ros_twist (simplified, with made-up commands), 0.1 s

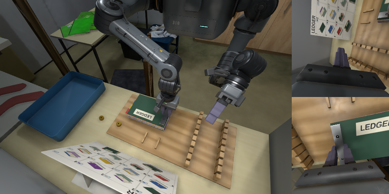R 417 15 72, 0 0 -100, 0 -100 0, 23. L 506 196 261, 72 -25 -65, -67 0 -74, 0. Base. Camera 817 141 704, -55 -33 -77, -43 90 -7

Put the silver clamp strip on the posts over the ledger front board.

right_twist: {linear: {x: -0.001, y: 0.001, z: -0.032}, angular: {x: 0.00, y: 0.00, z: 0.00}}
right_gripper: {position: 0.000}
left_twist: {linear: {x: 0.000, y: 0.000, z: 0.000}, angular: {x: 0.00, y: 0.00, z: 0.00}}
left_gripper: {position: 0.000}
cmd_vel: {linear: {x: 0.000, y: 0.000}, angular: {z: 0.00}}
